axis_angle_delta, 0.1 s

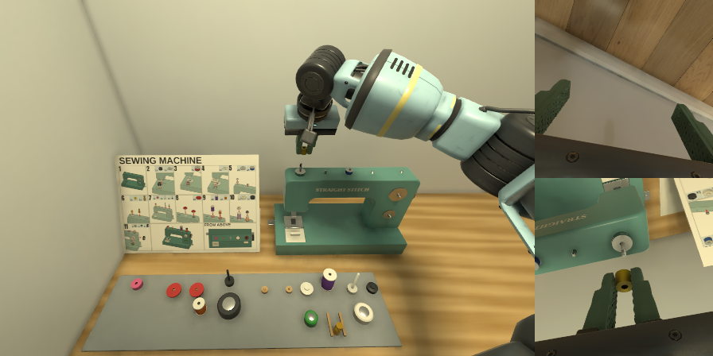R 627 -247 1097, 34 -8 -94, 25 97 0, 17. L 46 355 372, 3 12 -99, -100 1 -3, 110. Base. Head -15 38. Camera 159 -23 1396, 76 -21 -61, -26 -96 0

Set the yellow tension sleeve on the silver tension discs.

right position: 0.0 0.0 -0.4; rotation: -0.38 -0.13 0.92 0.1; gripper: 1.3
left position: 0.0 0.0 0.0
base: 0.0 0.0 0.0
